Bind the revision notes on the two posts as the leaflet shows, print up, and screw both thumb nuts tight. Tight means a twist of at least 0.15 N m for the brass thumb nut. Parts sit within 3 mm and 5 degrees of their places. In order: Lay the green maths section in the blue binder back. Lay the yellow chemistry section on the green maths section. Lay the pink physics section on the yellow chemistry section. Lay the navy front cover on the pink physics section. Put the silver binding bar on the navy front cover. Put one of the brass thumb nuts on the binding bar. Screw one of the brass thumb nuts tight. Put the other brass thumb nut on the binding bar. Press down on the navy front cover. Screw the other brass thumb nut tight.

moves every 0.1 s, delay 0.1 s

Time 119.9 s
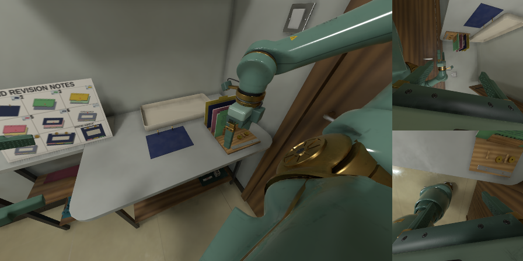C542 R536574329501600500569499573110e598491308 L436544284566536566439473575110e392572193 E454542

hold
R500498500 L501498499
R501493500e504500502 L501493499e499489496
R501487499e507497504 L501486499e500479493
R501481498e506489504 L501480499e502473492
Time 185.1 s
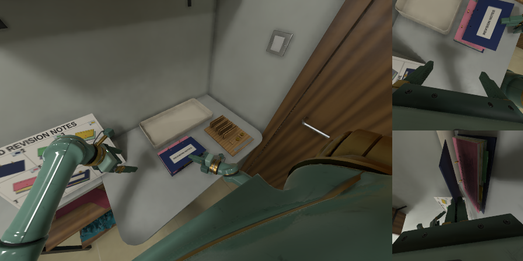C549 R491649339413517545512598485002e582609264 L429625319527590534575502434110e406596230 E469550

R490503512
R494504508500499500500
R496504504
R498505502
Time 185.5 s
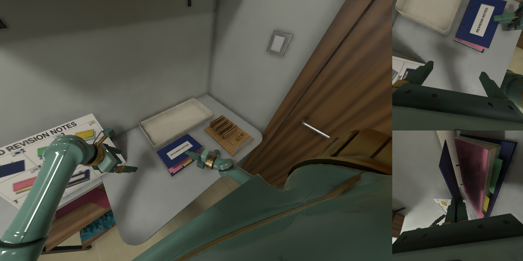C549 R487650344412517544512598485002e578610270 L429625318527590534575502434110e406596230 E469550

R499506500
R499506500
R499506500
R500506500
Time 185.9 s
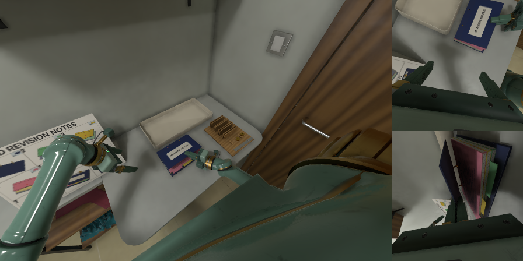C549 R487653345412517544512598486002e576611270 L429625318527590534575502434110e406596230 E469550

R500506500
R500503500
hold
hold
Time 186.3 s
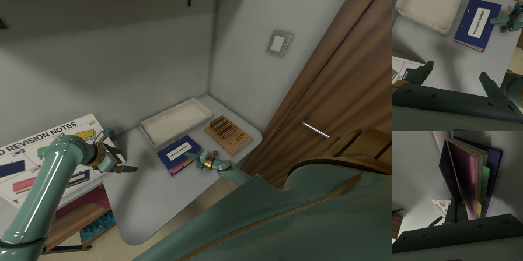C549 R487655345412517544512598486002e574612270 L429625318527590534575502434110e406596230 E469550

hold
R500500499500499500520
hold
hold
R500499500
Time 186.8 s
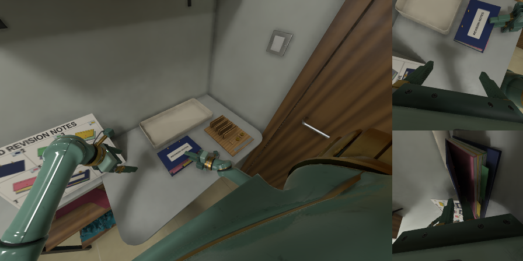C549 R487655345412517544512598486022e574612270 L429625318527590534575502434110e406596230 E469550

R500499501499500499511
R499498502494500495500
R499496502489500491509e536482541
R498493500486500489500e543468568
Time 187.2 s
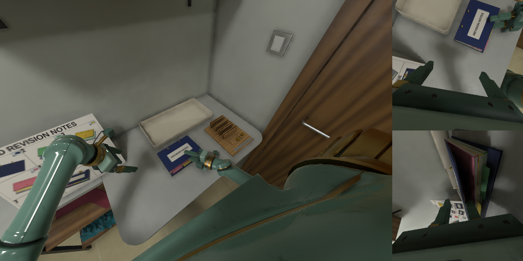C549 R486655346412522543515597482033e577611273 L429625319527590534575502434110e406596230 E469550

R500495498484499488500e534456581
R504499495482499487500e518450579
R508504492480499484500e505450570
R510504491481500484500e497456556
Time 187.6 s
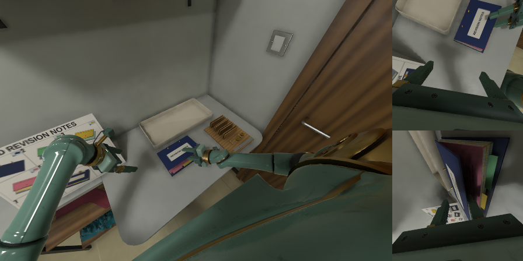C550 R486653344418546535531586460042e590594303 L429625318527590534575502434110e406596230 E469550

R510503490483499486493e493464541
R509498492488499490500e496473526
R508490495494499494500e503482512
R512488499497500495500e509485505
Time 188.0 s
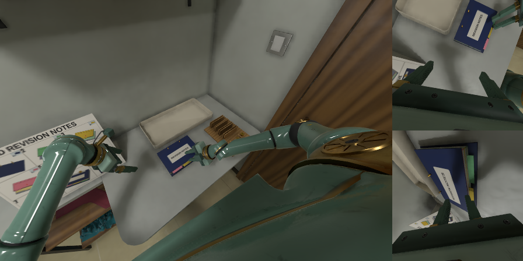C549 R491655341430568522546567442035e590579320 L429625318527590534575502434110e406596230 E469550

R520490504497500495500e512483504
R528494509496501492500e513480504
R534498511495502490500e513478505
R539499514494502488500e511475506
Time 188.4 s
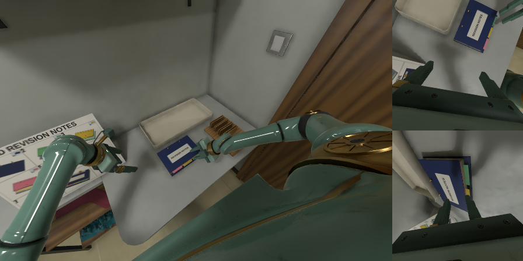C549 R500651342437575519551559438035e594572322 L429625318527590534575502434110e406596230 E469550

R544501515494502487500e511474505
R548503517494502486500
R551505518494503486500
R552505519494503486500
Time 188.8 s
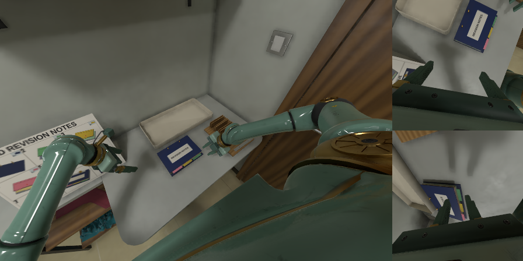C549 R518652348452587514558543431035e599562324 L429625318527590534575502434110e406596230 E469550

R553506519494503486500
R553506519495503486500
R553507519495504486500
R551507519495504486500
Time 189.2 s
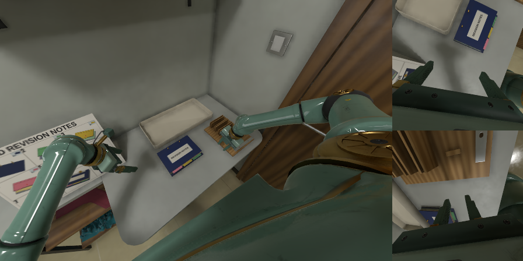C549 R541654356471595508562525426035e603556323 L429625318527590534575502434110e406596230 E469550

R548507518495503486500
R545507516496503487500
R541507515497503489500
R536507513498503491500
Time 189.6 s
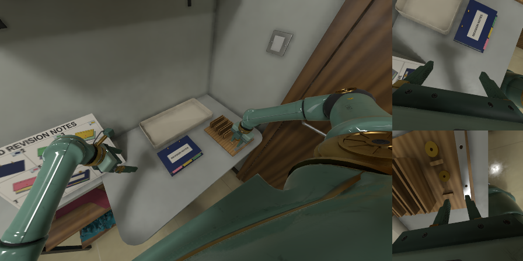C549 R561657364490599502561508421035e603555323 L429625318527590534575502434110e406596230 E469550

R530506511498503493500
R521505508499502496500
R512504505
R506502502
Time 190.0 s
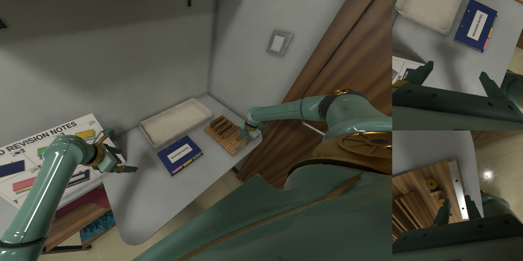C549 R574660369500600499558500419035e602557324 L429625318527590534575502434110e406596230 E469550

hold
hold
hold
R500500500
hold
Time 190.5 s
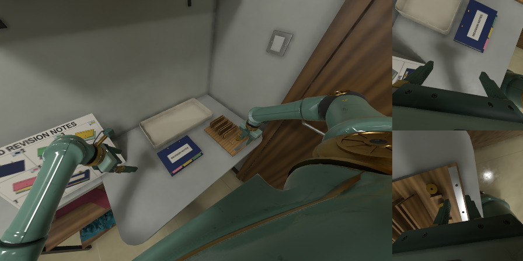C549 R576661370500600500558500419035e601557324 L429625318527590534575502434110e406596230 E469550

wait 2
R501499497
R502500496
R502506497500501500500
R501511498e494504504
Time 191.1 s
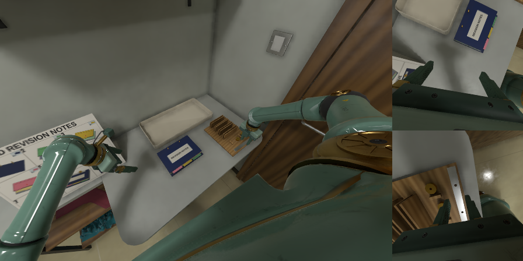C549 R576661369500600500558500419035e602557323 L429625318527590534575502434110e406596230 E469550

R500510499
R499506500
R500503500
hold
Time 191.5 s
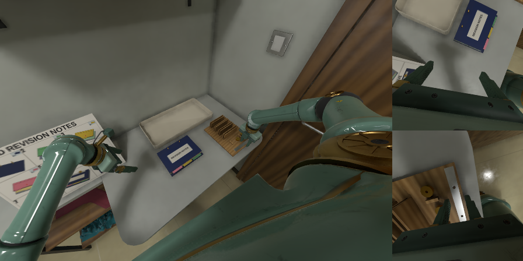C549 R576665368500600500557500418035e600559324 L429625318527590534575502434110e406596230 E469550

hold
R500499500500500500465
hold
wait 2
R500500499
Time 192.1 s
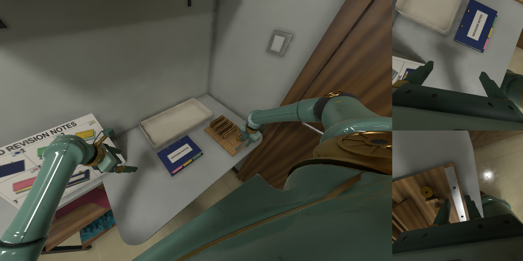C549 R576665369500600500557500418035e600559325 L429625318527590534575502434110e406596230 E469550

hold
hold
hold
R500493500
R500486500
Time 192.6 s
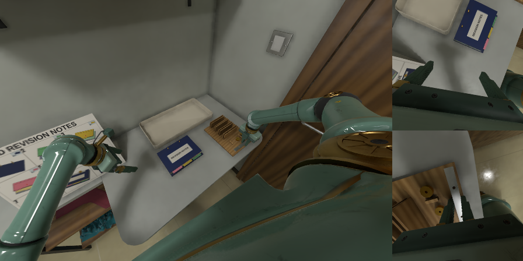C549 R576665368500600500557500418017e600559325 L429625318527590534575502434110e406596230 E469550

R498480500
R494479499
R487480499500500500500
R479483498
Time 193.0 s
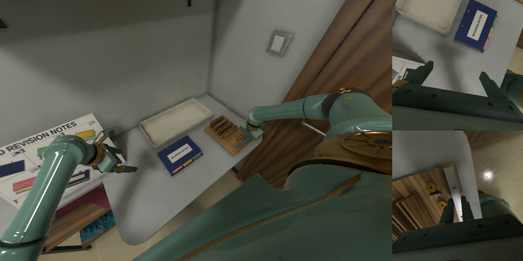C549 R575658368500600500557500418017e603555323 L429625318527590534575502434110e406596230 E469550

R471485497
R466487496
R461489495500499500500
R458491494
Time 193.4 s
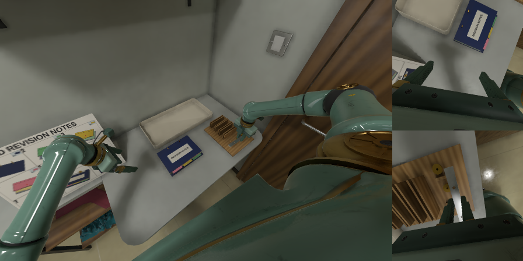C549 R564651367500600500557500418017e602553325 L429625318527590534575502434110e406596230 E469550

R454492495500499500500
R451494494500499500500
R449496494
R448498494500499500500e468507516
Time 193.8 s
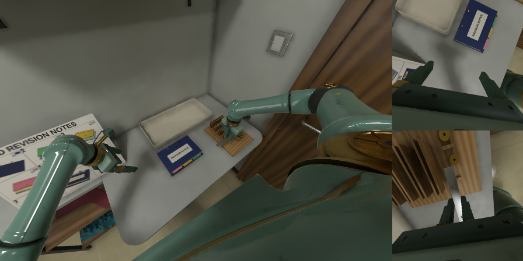C549 R545648365500600500559500419017e594556330 L429625318527590534575502434110e406596230 E469550

R448499494
R448501494500499501500
R448503493501499501500
R448504493
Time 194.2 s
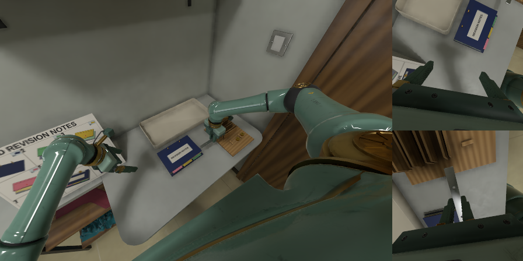C549 R522648362500600499560499420017e579559336 L429625318527590534575502434110e406596230 E469550

R449505494500499500500
R451506494
R454507494501499501500
R456507494501499501500
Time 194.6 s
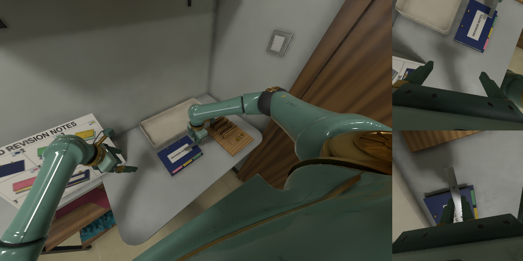C549 R501651360501600499561499420017e561565338 L429625318527590534575502434110e406596230 E469550

R460507494
R464507494500499500500
R470506496
R476505497
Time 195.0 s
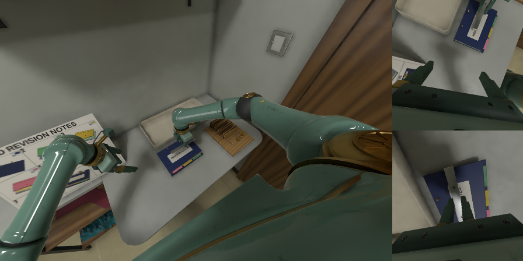C549 R483654358500600500562499421017e544569337 L429625318527590534575502434110e406596230 E469550

R484503498
R491502499
hold
hold
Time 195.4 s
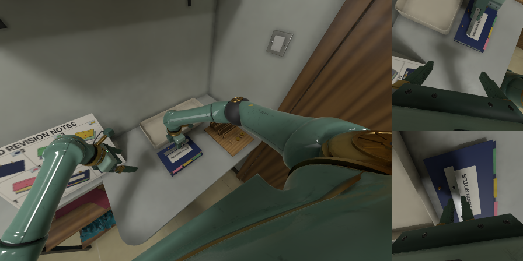C549 R476656357500600500562500421017e536571334 L429625318527590534575502434110e406596230 E469550

hold
hold
hold
R495500507
R490500513
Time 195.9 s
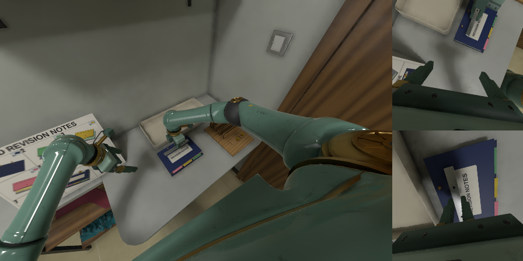C549 R476656357500600500562500421017e536571334 L429625318527590534575502434110e406596230 E469550

R488501515
R490502513
R494503509
R497504505
